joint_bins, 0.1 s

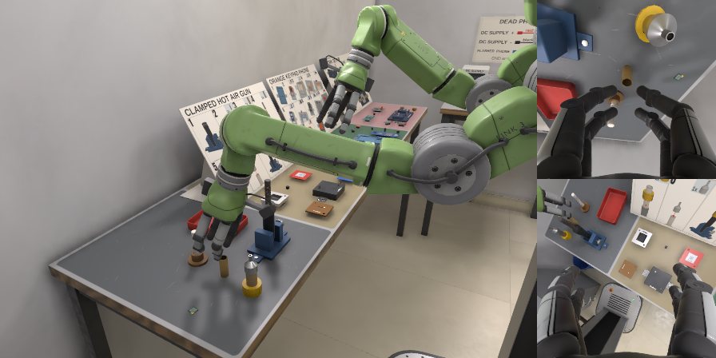R joints 5 -38 64 101 149 138 -155, 431 -137 231, 32 32 -89, 35 -92 -21, 126, tips 18 -74 147, 18 74 147, -18 74 147, -18 -74 147. L joints 3 -6 43 64 149 100 59, 582 222 74, 32 2 -95, -5 100 0, 26, tips 19 21 146, 18 -21 146, -18 -21 147, -18 21 147. Torso joints 779. Base. Camera 262 742 492, 33 -85 -42, -94 -35 -3

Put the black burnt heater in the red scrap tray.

128 128 128 128 128 128 128 255 128 128 128 128 128 128 128 128 128 128 128 128 126 126 139 130 119 147 118 52 128 128 128 128 128 128 128 128 128 128 128 128 128 128 128 128
